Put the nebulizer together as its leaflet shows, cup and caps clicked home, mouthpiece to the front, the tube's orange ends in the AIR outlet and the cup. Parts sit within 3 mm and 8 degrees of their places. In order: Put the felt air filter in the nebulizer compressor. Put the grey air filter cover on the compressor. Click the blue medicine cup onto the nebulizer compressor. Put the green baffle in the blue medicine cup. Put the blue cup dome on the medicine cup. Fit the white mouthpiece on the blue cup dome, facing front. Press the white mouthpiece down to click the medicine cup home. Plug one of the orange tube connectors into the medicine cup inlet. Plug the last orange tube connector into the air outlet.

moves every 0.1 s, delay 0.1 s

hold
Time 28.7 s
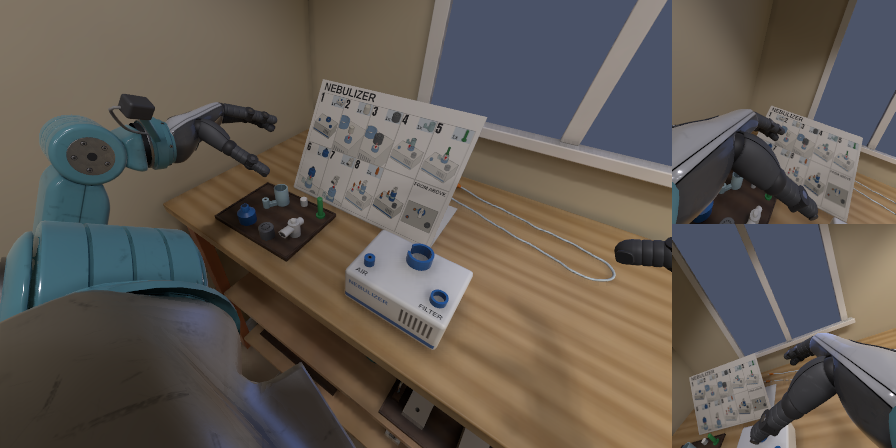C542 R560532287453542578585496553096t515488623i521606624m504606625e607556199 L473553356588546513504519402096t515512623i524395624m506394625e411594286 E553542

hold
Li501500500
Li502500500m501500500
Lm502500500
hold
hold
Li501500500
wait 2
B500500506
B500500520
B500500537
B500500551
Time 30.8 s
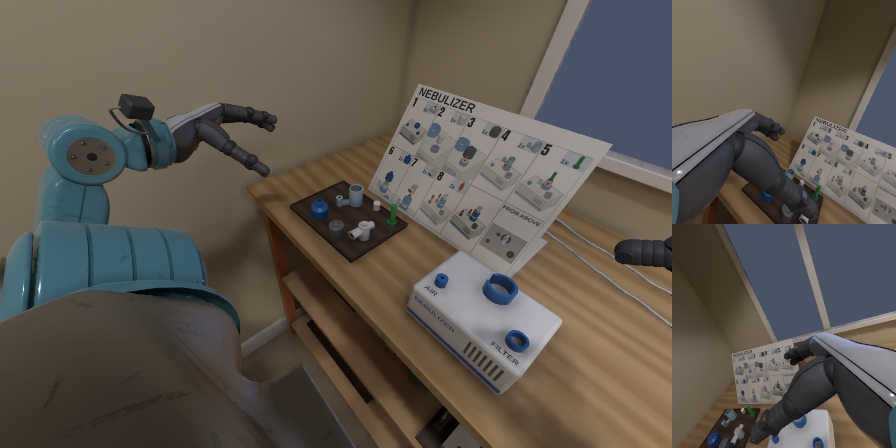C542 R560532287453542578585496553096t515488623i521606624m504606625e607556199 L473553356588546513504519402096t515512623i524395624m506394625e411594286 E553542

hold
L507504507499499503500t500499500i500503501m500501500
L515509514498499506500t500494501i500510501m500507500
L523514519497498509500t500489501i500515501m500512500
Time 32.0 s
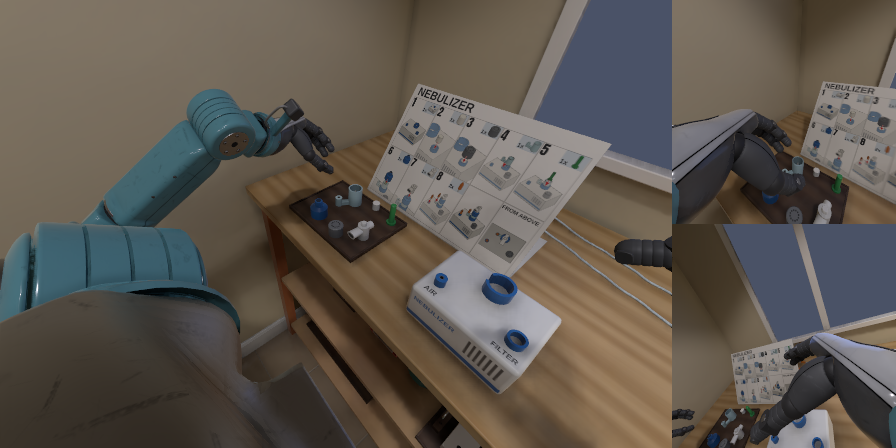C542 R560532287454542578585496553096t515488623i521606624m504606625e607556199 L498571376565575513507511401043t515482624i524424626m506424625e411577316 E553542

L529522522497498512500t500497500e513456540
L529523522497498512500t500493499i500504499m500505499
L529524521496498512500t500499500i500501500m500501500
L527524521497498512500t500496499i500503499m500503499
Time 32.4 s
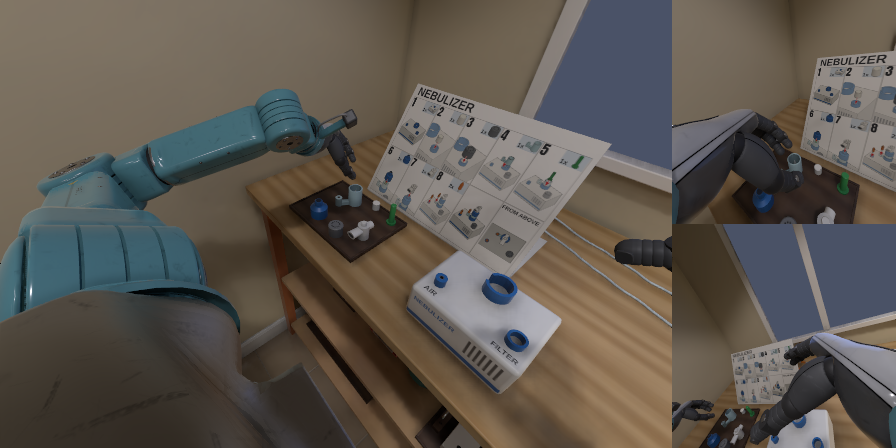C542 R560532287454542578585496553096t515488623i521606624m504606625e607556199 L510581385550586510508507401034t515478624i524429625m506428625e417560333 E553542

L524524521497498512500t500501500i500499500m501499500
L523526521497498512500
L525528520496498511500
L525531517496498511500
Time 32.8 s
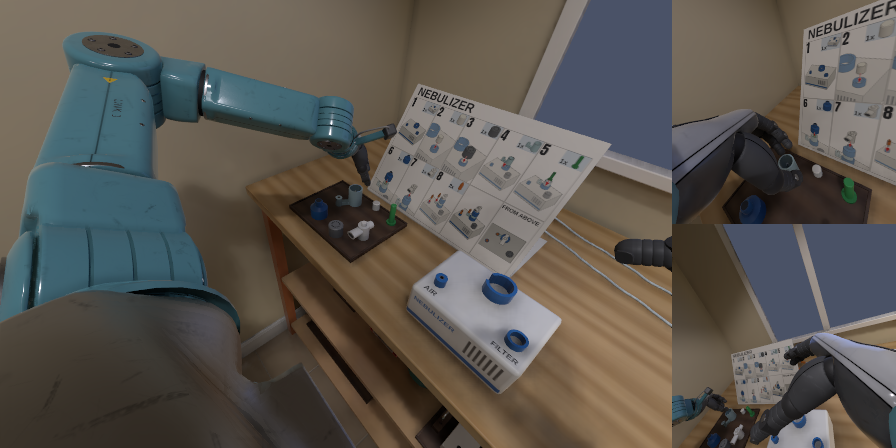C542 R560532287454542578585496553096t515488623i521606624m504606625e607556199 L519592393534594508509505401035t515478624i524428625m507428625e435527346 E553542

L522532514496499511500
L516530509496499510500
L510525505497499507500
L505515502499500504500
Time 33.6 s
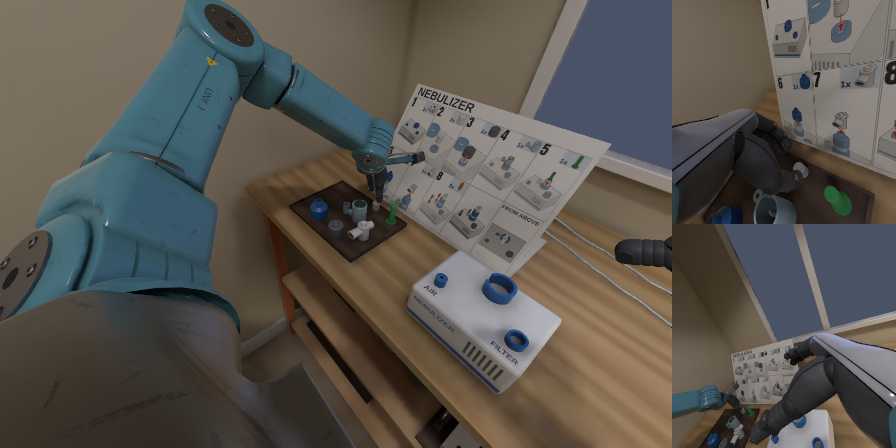C542 R560532287453542578585496553096t515488623i521606624m504606625e607556199 L527607399517598502511500401035t515478624i524428625m507428625e464521350 E553542

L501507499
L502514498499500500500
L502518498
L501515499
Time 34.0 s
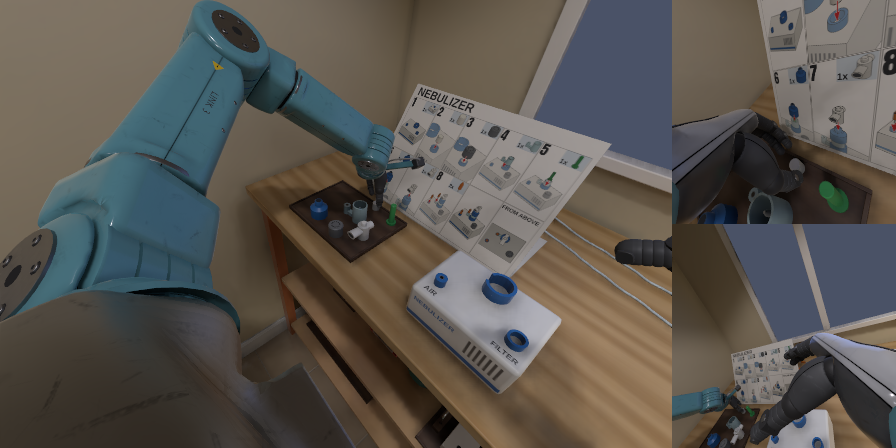C542 R560532287453542578585496553096t515488623i521606624m504606625e607556199 L527611398517599501511499401035t515478624i524428625m507428625e466522350 E553542

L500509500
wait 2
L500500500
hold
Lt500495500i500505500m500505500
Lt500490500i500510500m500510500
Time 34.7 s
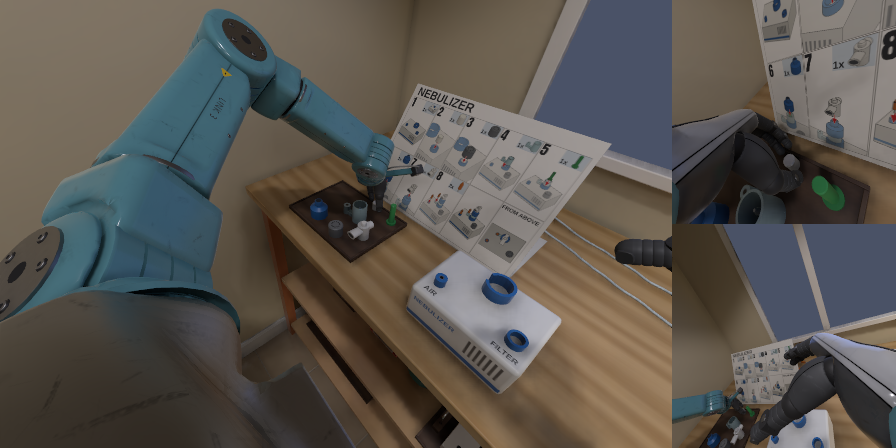C542 R560532287453542578585496553096t515488623i521606624m504606625e607556199 L528614398517598501511499401035t515478624i524428625m507428625e467524351 E553542

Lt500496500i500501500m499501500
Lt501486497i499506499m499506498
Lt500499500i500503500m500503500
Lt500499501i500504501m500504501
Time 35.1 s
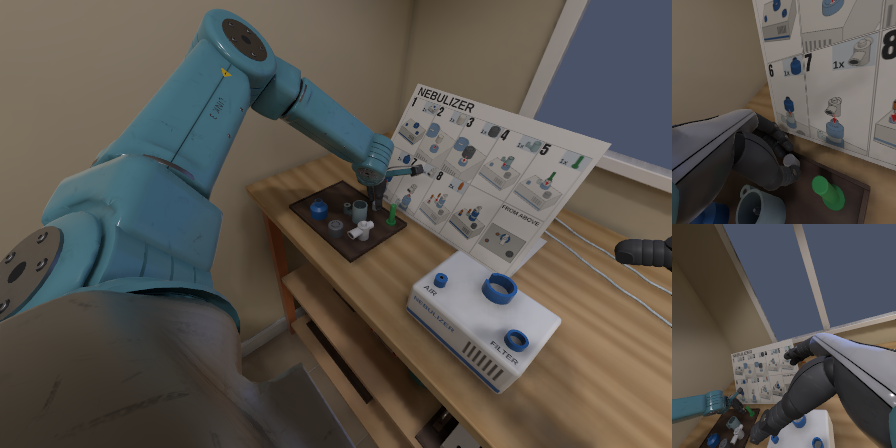C542 R560532287453542578585496553096t515488623i521606624m504606625e607556199 L528614398517598501511499401018t516468623i523435625m506434624e467524351 E553542

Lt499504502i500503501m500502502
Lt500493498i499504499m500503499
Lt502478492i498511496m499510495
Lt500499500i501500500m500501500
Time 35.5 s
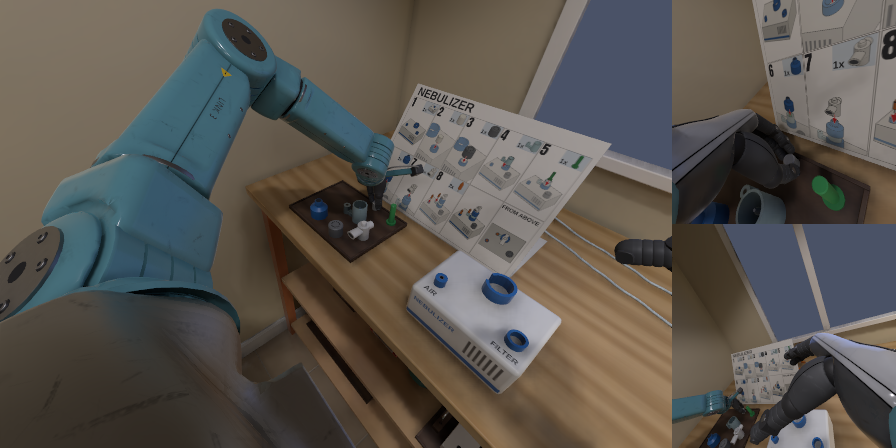C542 R560532287453542578585496553096t515488623i521606624m504606625e607556199 L528614398517598501511499401013t515467624i523439625m506438625e467524351 E553542

L500495500
L500485500500502500500t499506503i501498501
L501473497500506500500t499504501
L502462493500511501500t500501500
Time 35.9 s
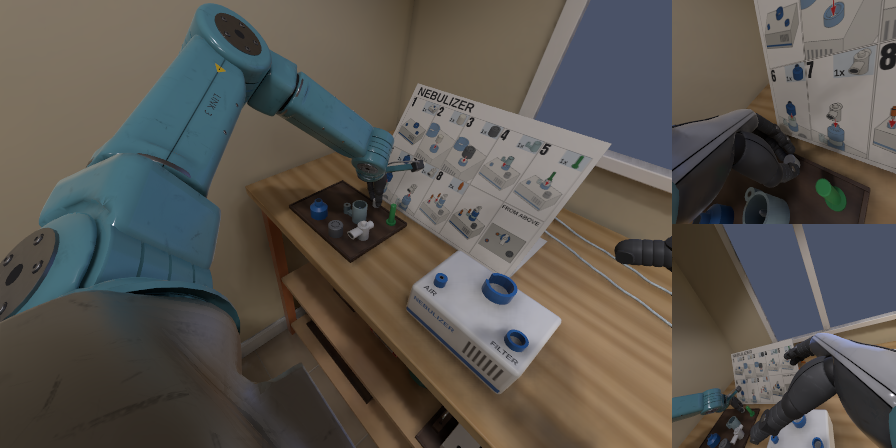C542 R560532287453542578585496553096t515488623i521606624m504606625e606556199 L528610398517598501509499400015t515468625i524439626m506438626e466522350 E553542

L505456486500516501500
L509455478500518500500
L512459470500519500500t500499500
L514464464500519500500
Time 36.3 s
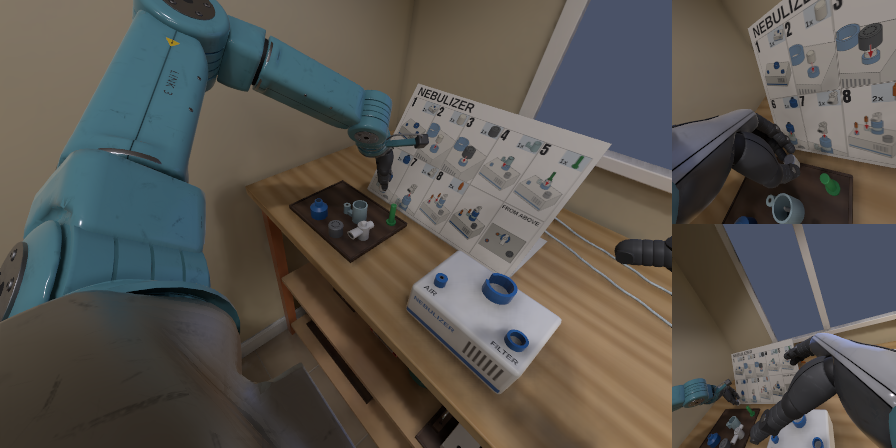C542 R560532287453542578585496553096t515488623i521606624m504606625e607556199 L530593391517599498486500401016t515469624i524438626m506438626e456515348 E553542

L516470458499519500500
L518475455499519500500
L519480453499519501500t500499500
L519483452500519500500
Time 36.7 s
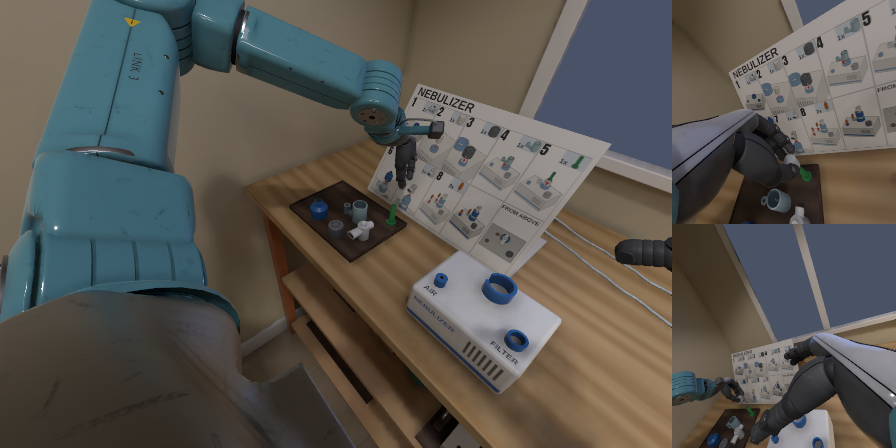C542 R560532287453542578585496553096t515488623i521606624m504606625e607556199 L537580373516599493460500408015t515469625i524438626m506438626e450510345 E553542

L519487451500520500500
L520490450499520500500t500499499m500500499
L520493449499519500500
L520496449499519500500t500499499e516492498
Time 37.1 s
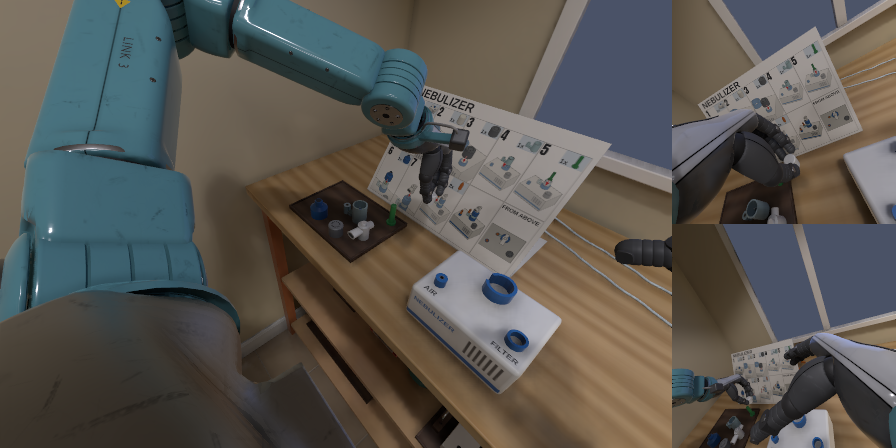C542 R560532287453542578585496553096t515488623i521606624m504606625e607556199 L545575352513599489436500423015t515468624i524438626m506438625e452505343 E553542

L520498449499519500500t500499500e519492498
L520501449499519500500m501501500e523492497
L521503449500519500500
L521506449499520500500
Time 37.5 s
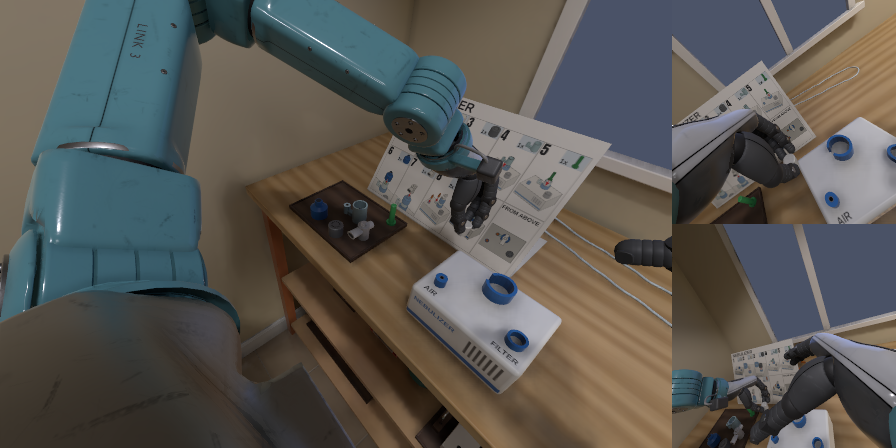C542 R560532287453542578585496553096t515488623i521606624m504606625e607556199 L553575331509599486417500444015t515468624i524438626m507438625e461501342 E553542

L520509450499520500500m500502500e530506503
L519513451499519499500e531519508
L518518455499518499500m499502500e533519506
L516523459499517500500e534514501
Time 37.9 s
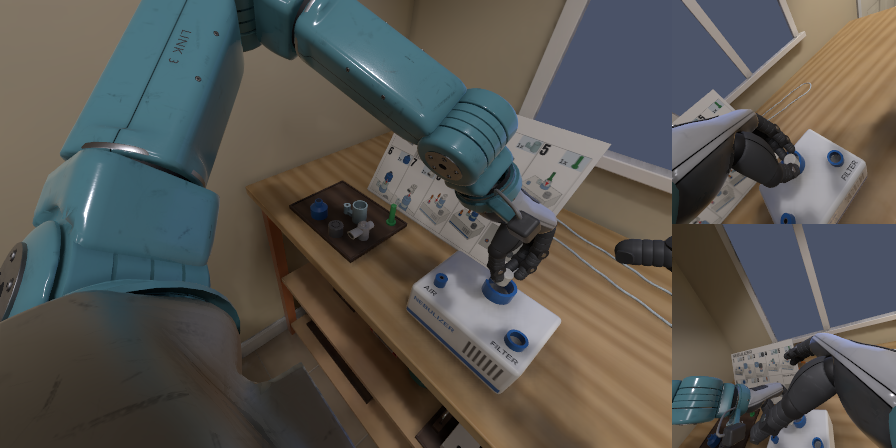C542 R560532287454542578585496553096t515488623i521606624m504606625e607556199 L561579310505599484405499468015t515468624i524438626m507438625e474503342 E553542

L513523469500515500500
L507522481500511499500
L503516492500507499500m500501499
L501509498
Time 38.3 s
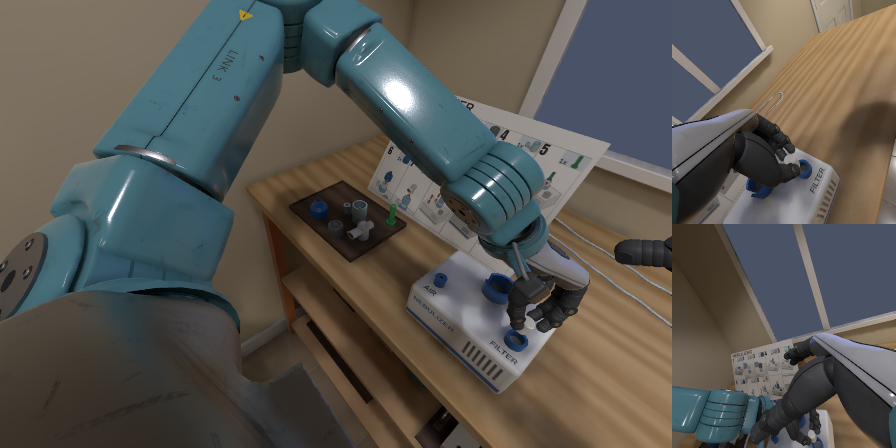C542 R560532287453542578585496553096t515488623i521606624m504606625e606556199 L565588299502599483401499487015t515468624i524438626m506439626e486508342 E553542

L501503500499501500500
hold
L500500500500500500500
hold
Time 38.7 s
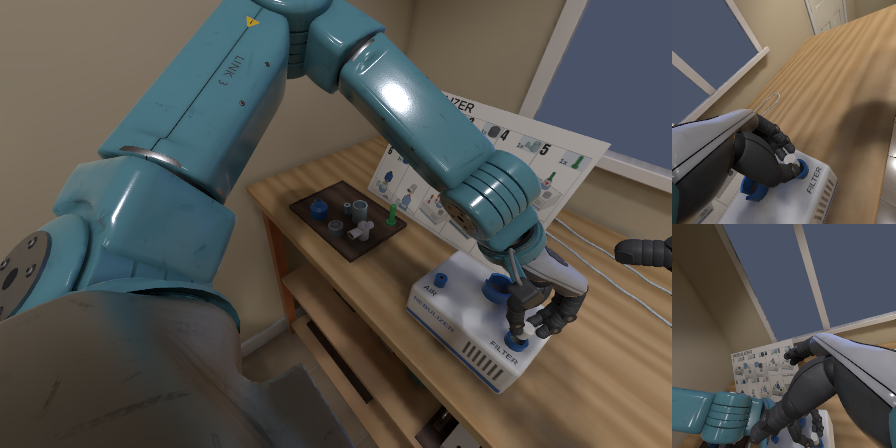C542 R560532287453542578585496553096t515488623i521606624m504606625e607556199 L565590298501598482401499489015t515468624i524438626m506439625e487509342 E553542

hold
L499501500499500499500
L499501501497500499500t500498500
L499501501496500498500
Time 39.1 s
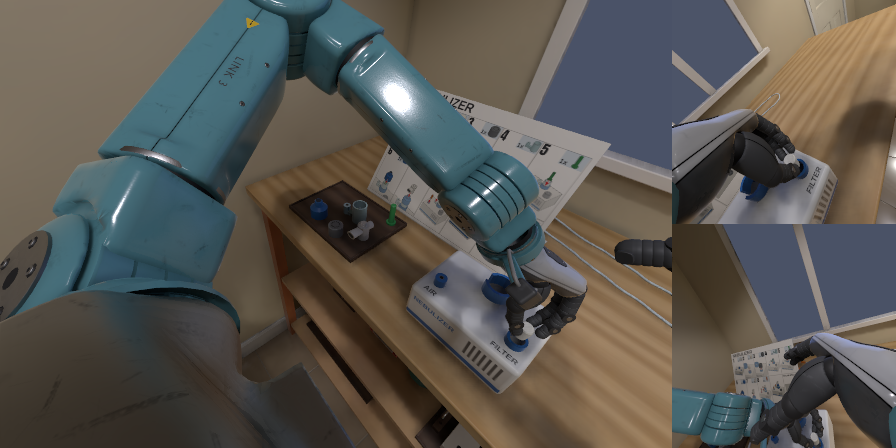C542 R560532287453542578585496553096t515488623i521606624m504606625e606556199 L565590298502598482401500489015t515468624i524438626m506439625e487510342 E553542

L499502501497500498500m500501500
L499502500497500499500m500501500
L500502500496500499500m500501500
L500501500496500498500
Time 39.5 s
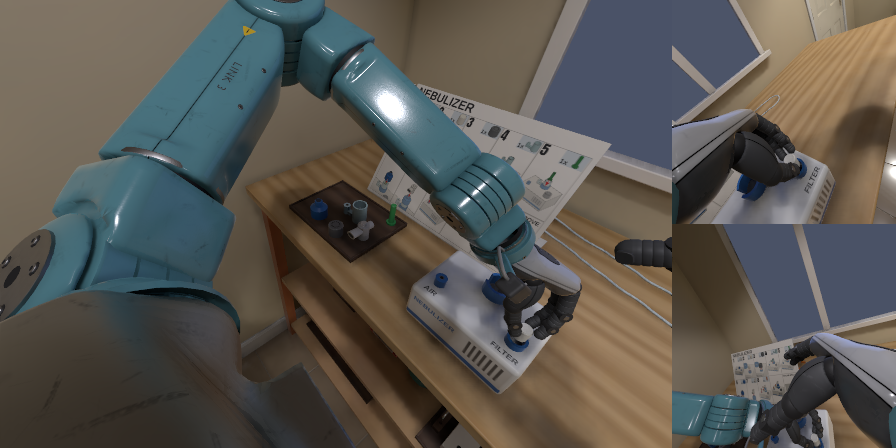C542 R560532287453542578585496553096t515488623i521606624m504606625e607556199 L565590298504597477401501489014t515468625i524438626m506438625e485512344 E553542

L499502500497500498500m500501500
L499504500
L500506500t499499499m500501499
L500508500
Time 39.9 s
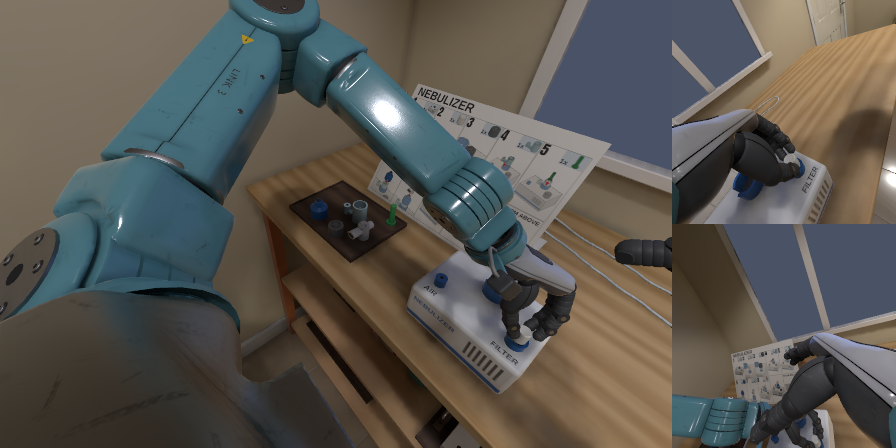C542 R560532287453542578585496553096t515488623i521606624m504606625e607556199 L565592298506596474401503489014t515467625i524438626m506438626e483514345 E553542

L500510500
L500507500
Lt500499500
hold
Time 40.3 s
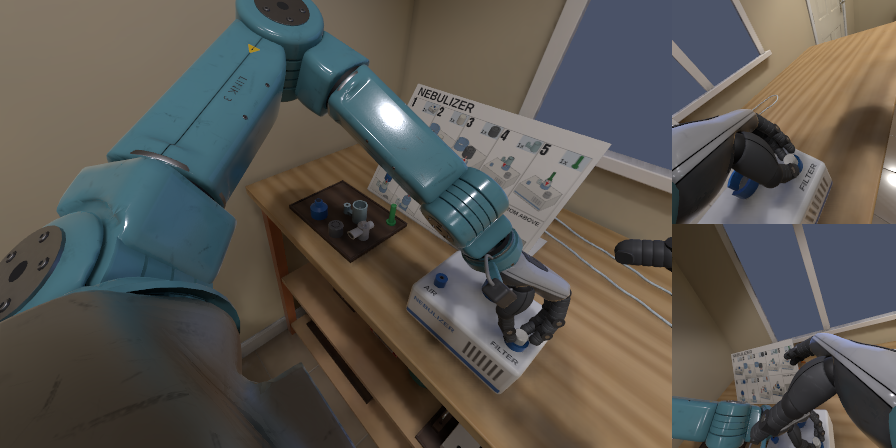C542 R560532287453542578585496553096t515488623i521606624m504606625e607556199 L565594298506596474401503489014t515468624i524438626m506439625e484517346 E553542

Lt500499500
hold
Lt500506500i500494500m500494501
L500500500t500513500i500489500m500486501
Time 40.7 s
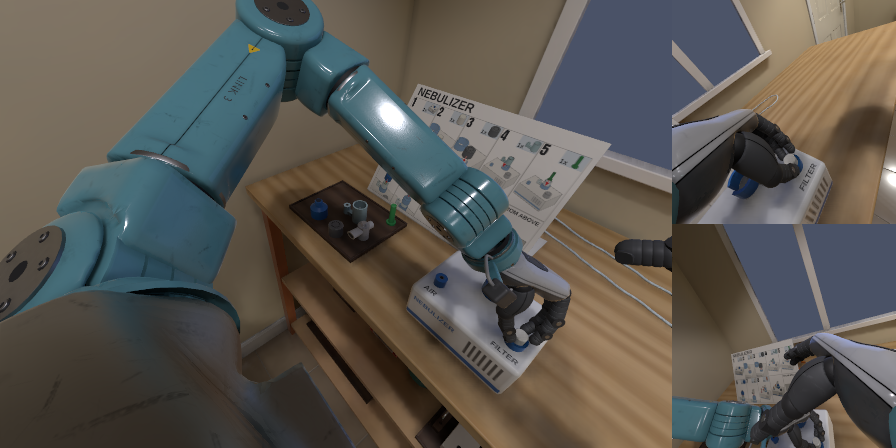C542 R560532287453542578585496553096t515488623i521606624m504606625e607556199 L565595298506596474401503489015t515468624i524438626m506438625e484517346 E553542

L500499500t501520500i500484500m500480500
L500498500t501514500i500487500m500485500
L500493500t500507500m500494500
L500484500
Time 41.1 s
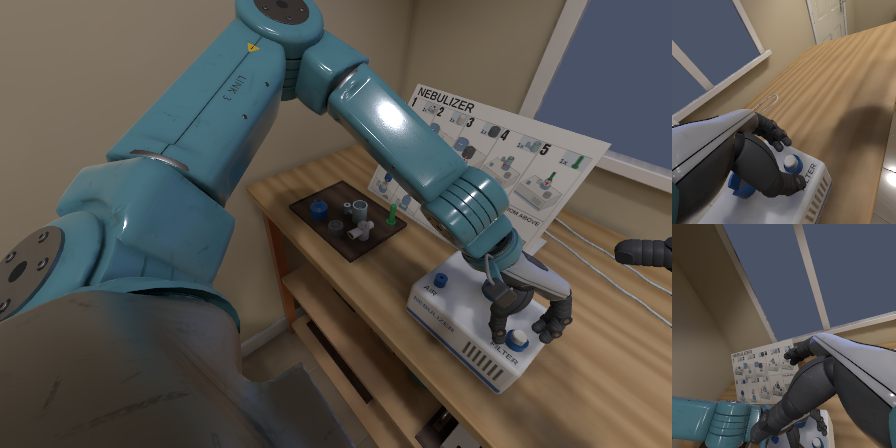C542 R560532287453542578585496553096t515488623i521606624m504606625e606556199 L564594298506596474401503489050t515486624i524422626m506420625e484517346 E553542

L494478508499497500500
L483479521498491500500
L472484533498487500500
L466492540497485500500e444509508
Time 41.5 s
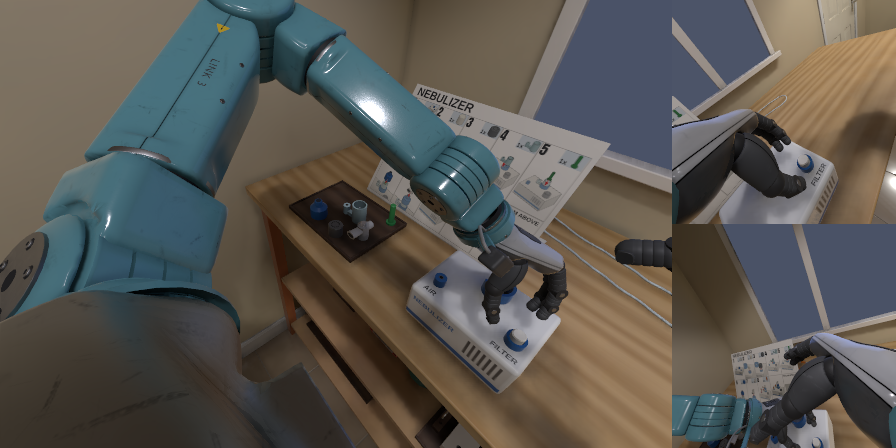C542 R560532287453542578585496553096t515488623i521606624m504606625e606556199 L560586304508596472402503481051t515486624i524420626m506420625e477512346 E553542

L464498543497485500500e441517506
L463502543497484500500e441523502
L463503543498484500500e441529498
L463505543498485500500
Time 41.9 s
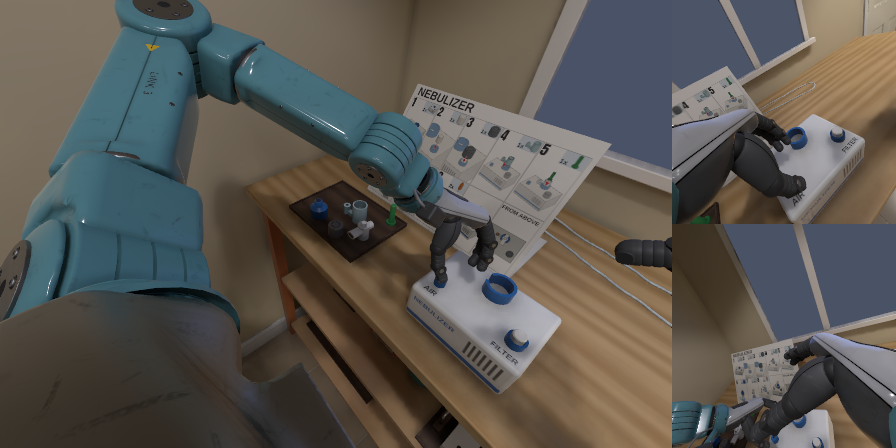C542 R560532287453542578585496553096t515488623i521606624m504606625e606556199 L546585321515594471409502459051t515486624i524420626m506420625e453518348 E553542

L463507543498485500500
L463508543498484499500
L463509543498484499500
L463511543498484499500e462553475
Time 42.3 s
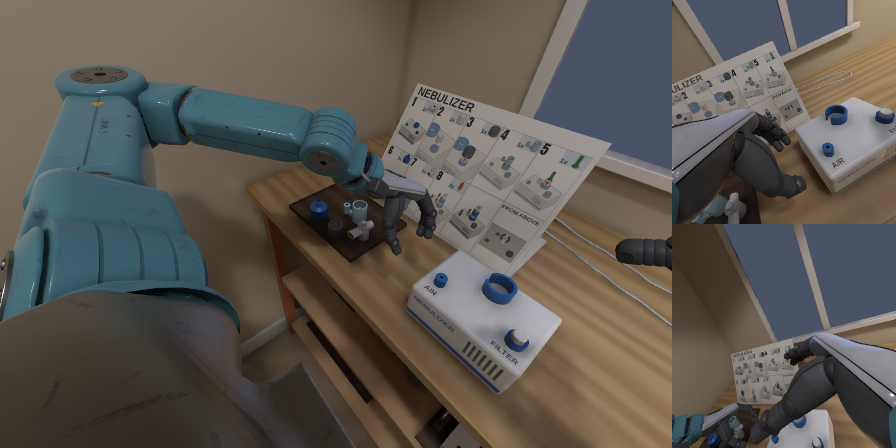C542 R560532287453542578585496553096t515488623i521606624m504606625e607556199 L531587339524593472420502440051t515486624i524420626m506420625e429535344 E553542

L463513543498484500500e470546474
L463514543498484500500e476538474
L463515543498484499500e481531475
L464516542499484498500
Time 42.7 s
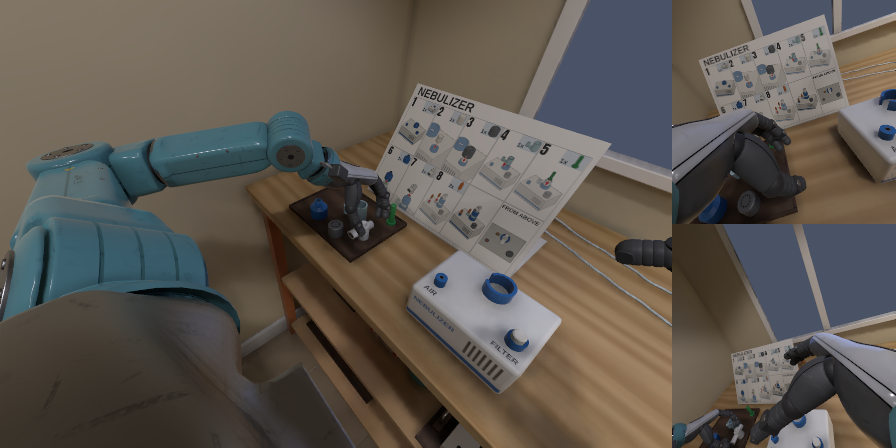C542 R560532287453542578585497553096t515488623i521606624m504606625e607556199 L516592357531592474436501424051t515486624i524420626m506420625e416555334 E553542

L466519539499485499500
L469521536499486499500
L476522528499488499500
L484521518499490499500
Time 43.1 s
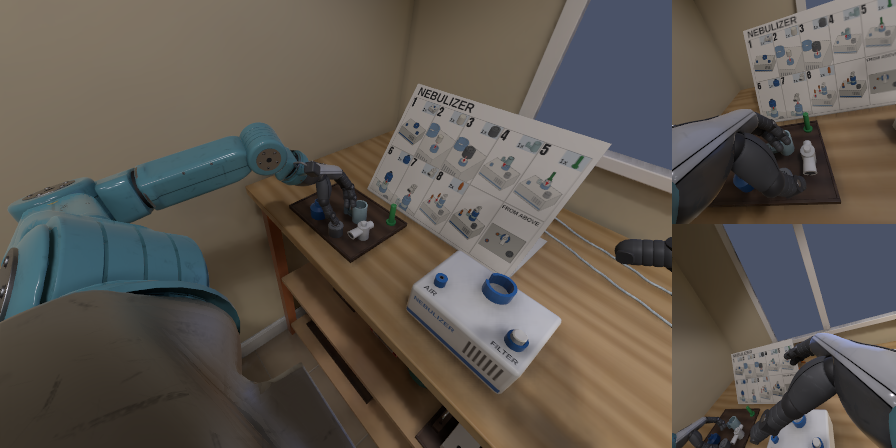C542 R560532287453542578585496553096t515488623i521606624m504606625e606556199 L503601373538590480453500412051t515486624i524420626m506420625e411564325 E553542

L492515509500494499500
L497508504
L499503501500499500500
hold
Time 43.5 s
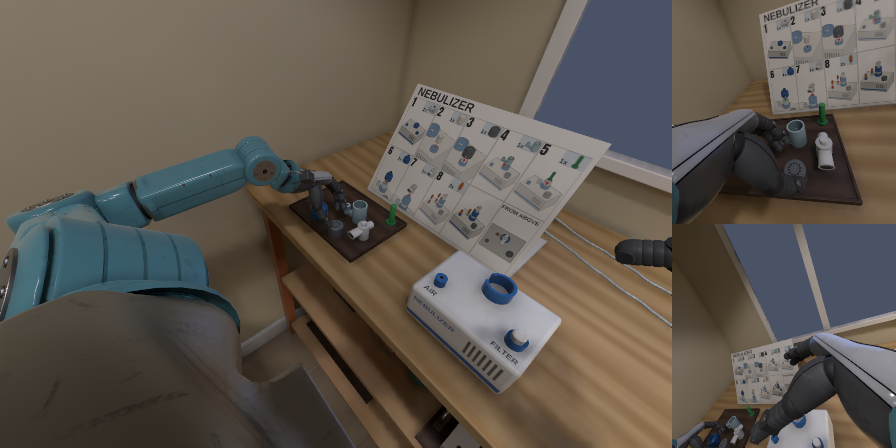C542 R560532287453542578585496553096t515488623i521606624m504606625e607556199 L500606376541590482459500409051t515486624i524420626m506420625e410567322 E553542

hold
L501508499
L502517499
L502521499
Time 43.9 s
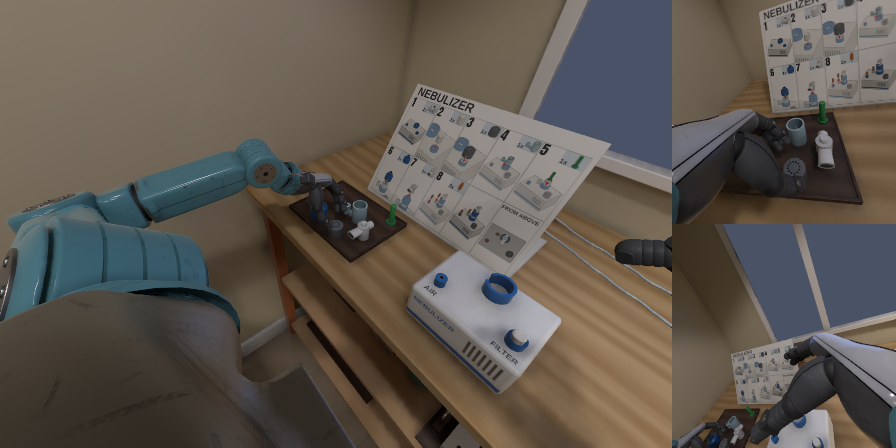C542 R560532287453542578585496553096t515488623i521606624m504606625e607556199 L500608376541590482460500408051t515486624i524420626m506420625e410567322 E553542

L501519500501500500500e501501500
L500512499
hold
hold
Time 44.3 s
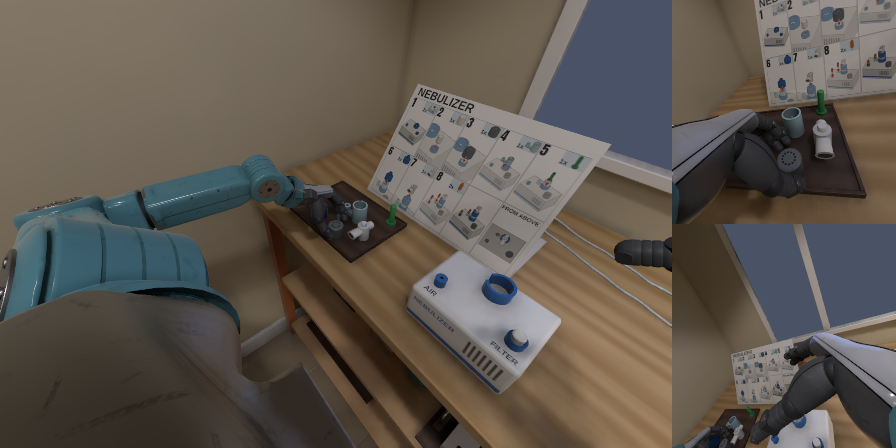C542 R560532287453542578585496553096t515488623i521606624m504606625e607556199 L501615376541590483460501409051t515486624i524420626m506420625e410568322 E553542

L500500500
hold
Lt500494500i500505500m500505500
hold
Li500506500m500505500
Lt500496500i500506500m500505500
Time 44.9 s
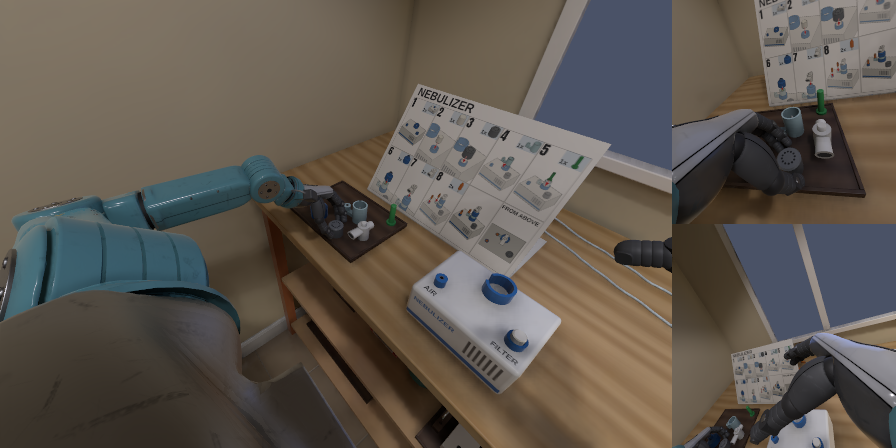C542 R560532287453542578585496553096t515488623i521606624m504606625e607556199 L501615376541590483460501408042t515481624i524425626m506425625e410569322 E553542

Lt500496500i500506500m500505500
Lt500496500i500506500m500505500
Lt500496500i500507500m500505500
Lt500499500i500507500m500505500
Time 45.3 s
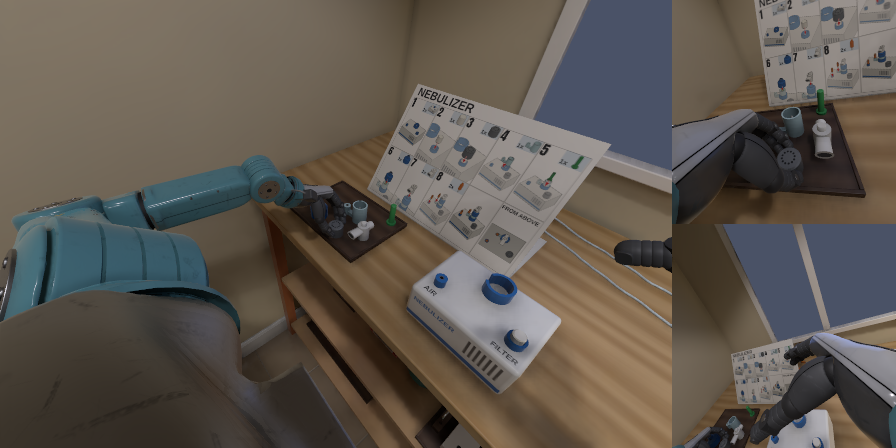C542 R560532287453542578585496553096t515488623i521606624m504606625e607556199 L501615376541590483460501408032t515478625i524431626m506430626e410569322 E553542

Lt500494499i499504499m500503499
Lt502480495i498509497m500508497
Lt503467489i497514495m499513494
Lt504464486i498516494m499515493
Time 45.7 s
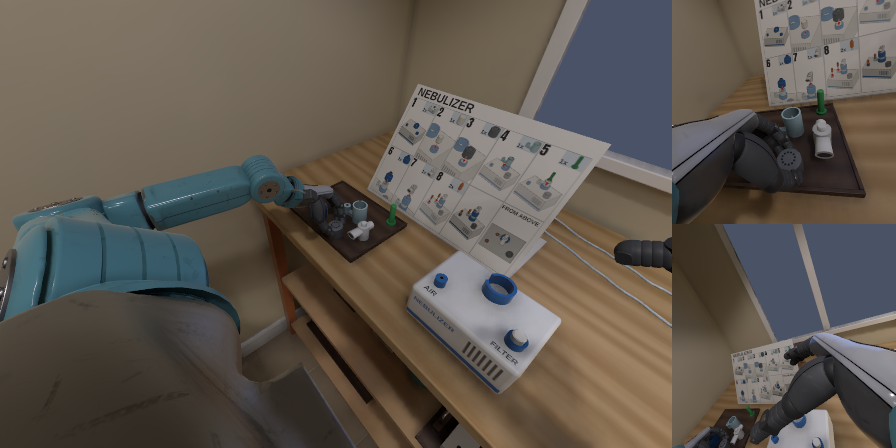C542 R560532287453542578585496553096t515488623i521606624m504606625e607556199 L501615376541590483460501408029t515477624i524434626m506432625e410569322 E553542

L500495500t504464487i498518494m499516494
L500485500500501500500m500516494
L501472500500504500500
L502461499500508500500
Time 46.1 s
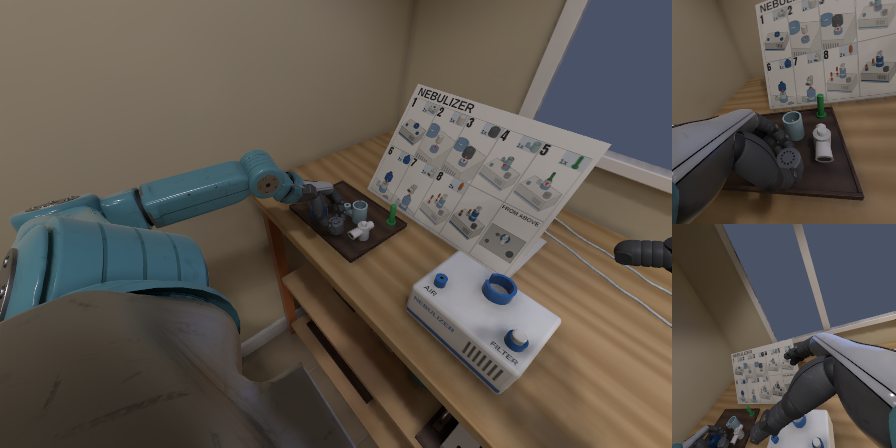C542 R560532287453542578585496553096t515488623i521606624m504606625e607556199 L501611376541590482459501409027t515475624i525434626m506432625e410568322 E553542

L505453496500511500500
L509448492499512500500
L513448487499513500500
L517451481500513500500
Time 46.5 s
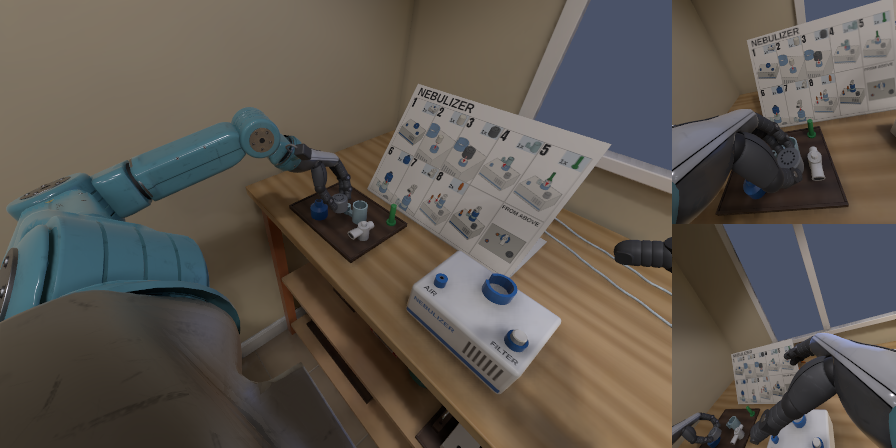C542 R560532287453542578585496553096t515488623i521606624m504606625e607556199 L503591373537590476445500416027t515475624i525434625m507432625e411563326 E553542

L522456475500513500500
L527462470500513500500
L530470466500513500500
L533478463499513500500
